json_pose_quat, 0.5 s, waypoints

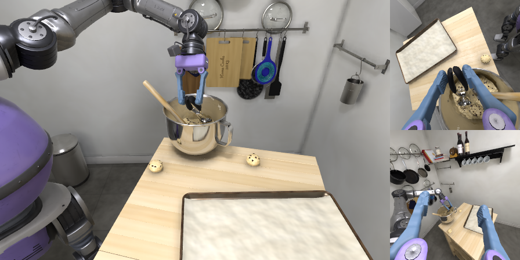R 321 47 613, 28 96 -7, 87 -28 -41, 100. L 341 523 250, 36 -44 -83, -88 -46 -13, 32. Camera 771 105 551, -58 59 -56, 72 70 -1
{"right": {"position": [0.321, 0.047, 0.613], "rotation": [0.515, -0.665, -0.306, -0.447], "gripper": 0.100}, "left": {"position": [0.341, 0.523, 0.250], "rotation": [0.095, 0.808, -0.510, 0.280], "gripper": 0.032}}

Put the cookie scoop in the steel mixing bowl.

{"left": {"position": [0.353, 0.507, 0.207], "rotation": [0.048, 0.829, -0.518, 0.206], "gripper": 0.023}}
